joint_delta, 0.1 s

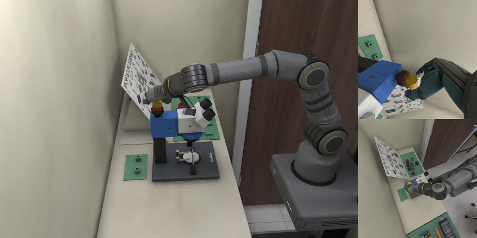R joints -8 18 -3 76 -49 55 10, 587 -77 1086, -2 -70 -71, 100 -2 0, 31, tips 13 9 104, 13 69 105, 5 37 62. Torso joints 463. Base. Camera 559 764 1597, -4 -82 -57, -100 6 -2

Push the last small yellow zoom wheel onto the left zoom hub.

R433516466556326517579496t500505500i500497500m500500499 B500500500
